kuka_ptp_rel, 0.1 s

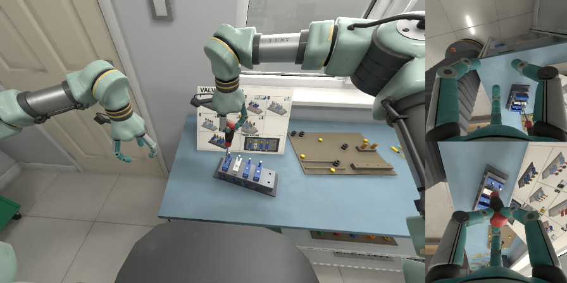R joints 111 9 -104 87 -108 104 -117, 517 -12 1039, 10 -10 -99, 93 -34 12, 14, tips 0 -12 143, 13 9 144, -15 9 145. L joints 90 55 -82 116 -128 119 39, 439 274 980, 1 0 -100, 95 32 0, 63, tips 0 39 147, 34 -20 147, -34 -20 146. Torso joints 357. Base. Head 5 46. Camera 107 9 1393, 69 6 -72, 8 -100 0

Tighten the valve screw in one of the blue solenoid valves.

R: PTP_REL {A1 0.27, A2 0.05, A3 -0.17, A4 1.31, A5 -0.77, A6 -0.35, A7 0.93}
R: GRIP(0.0)
